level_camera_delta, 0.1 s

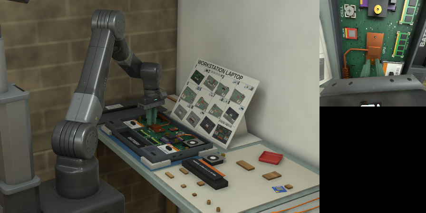R -30 787 1973, 0 100 0, -76 0 -65, 14. Base. Camera 827, 0 34 94, 100 -1 0

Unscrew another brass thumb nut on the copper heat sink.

R500500500501440500486 B500500500
